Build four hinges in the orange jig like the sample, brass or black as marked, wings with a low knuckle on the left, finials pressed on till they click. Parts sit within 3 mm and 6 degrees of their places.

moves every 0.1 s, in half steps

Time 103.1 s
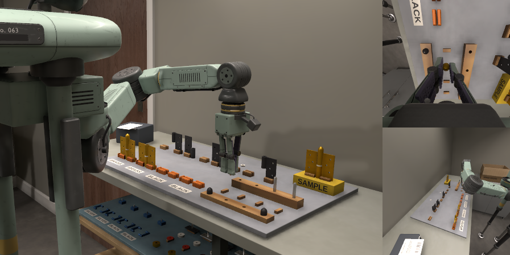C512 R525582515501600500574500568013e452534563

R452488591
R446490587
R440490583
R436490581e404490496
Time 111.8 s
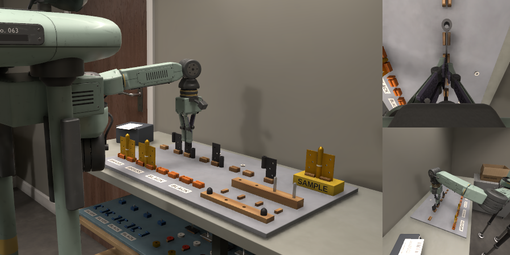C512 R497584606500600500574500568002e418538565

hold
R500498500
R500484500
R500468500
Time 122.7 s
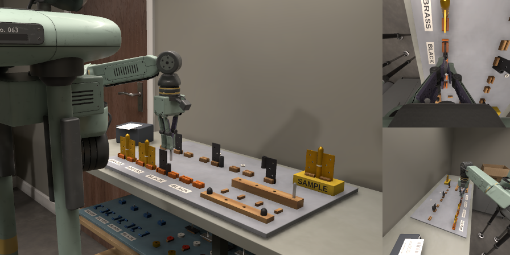C512 R482577553501600500574500568006e394536556

R494510504e488478486
R500508500e496484492
hold
hold
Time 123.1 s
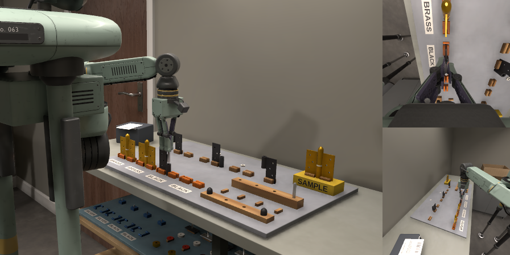C512 R481578553500600500574500568006e392533554

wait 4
R500502502
R498504502
R498508500
R500510500
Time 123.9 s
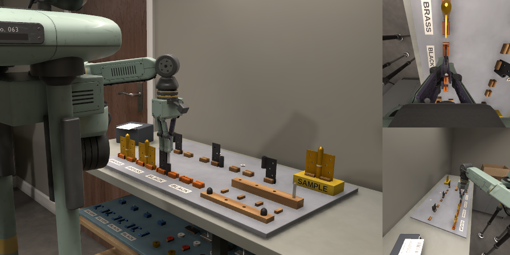C512 R481579554500600500574500568006e392534554

R500512500
R500512500
R500510500
R500510500
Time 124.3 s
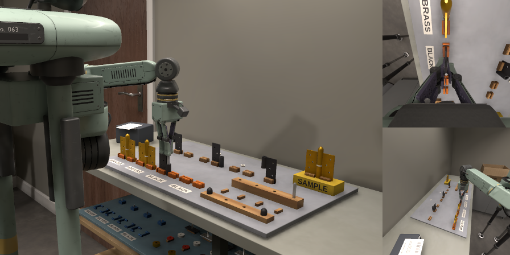C512 R481582554500600500574500568006e391535555

R500512500
R500512500
R500510500
R500510500
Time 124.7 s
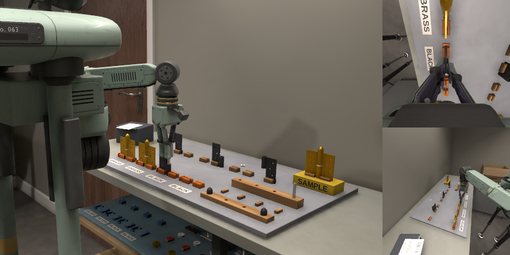C512 R481584554500600500574500568006e391536555

R500512500
R500512502
R500510502
R500508500
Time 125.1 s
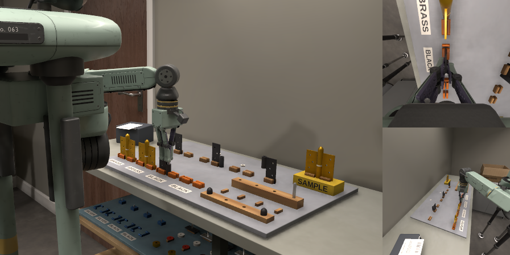C512 R481587554500600500574500568006e391537555

R500506500
R498502500500500500514
hold
R500500500
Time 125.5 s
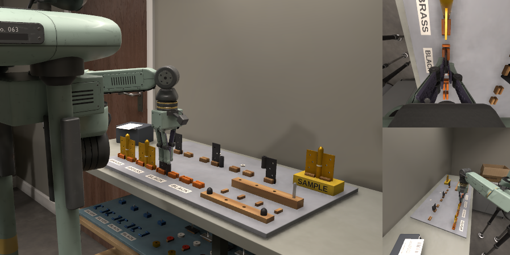C512 R481587554500600500574500568010e391537555

hold
hold
hold
hold
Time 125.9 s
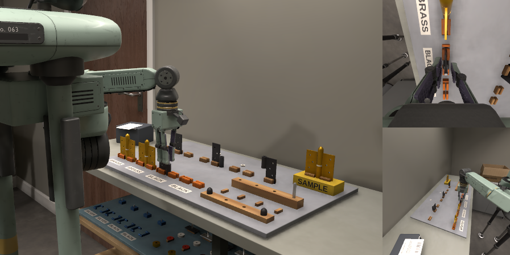C512 R481587554500600500574500568021e391538555

hold
hold
R500480500
R500460500500500500506
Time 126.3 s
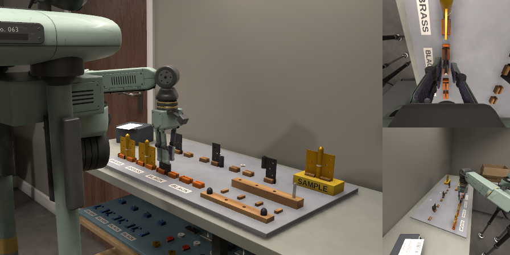C512 R481586554500600500574500568021e391537555

R500452500
R502454502
R508468510
R516484520
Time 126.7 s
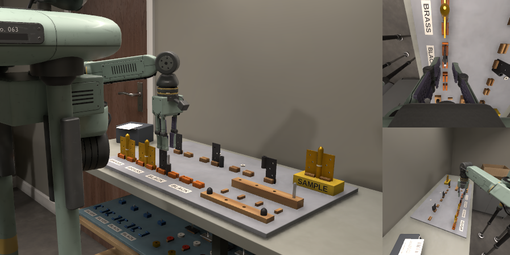C512 R481576555500600500574500568027e393533554

R529500539
R545508557
R553514567
R557518573
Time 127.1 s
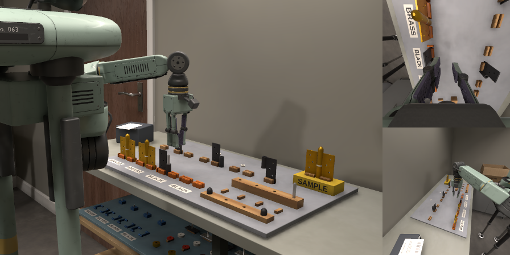C512 R490577566500600499574501568027e402533559

R557520575
R557522573
R557524573
R557524573
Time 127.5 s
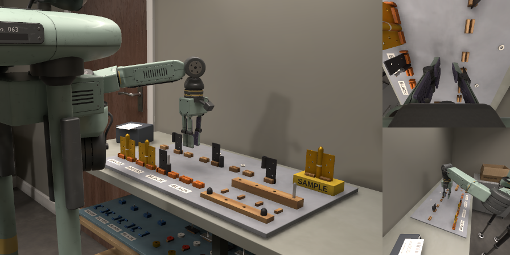C512 R502582582500600499574501568027e415536564

R559526575
R557526573
R557526575
R559526575
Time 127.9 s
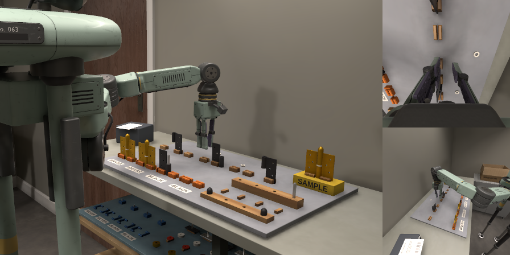C512 R514587598500600499574501568027e431540567

R555526569
R549526563
R537524549
R521524528
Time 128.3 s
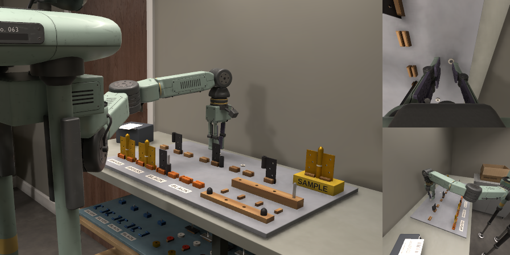C512 R525593612500600499574501568027e448544567

R510522514
R504518506
R502510500
hold
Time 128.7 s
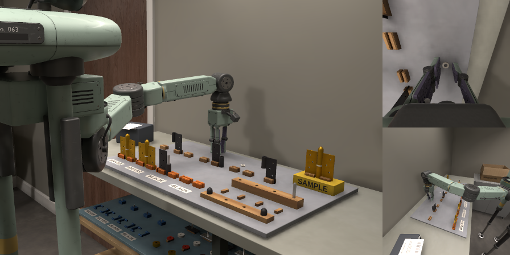C512 R526597613500600499574500568027e450546567

hold
hold
hold
R498508502
R496514502
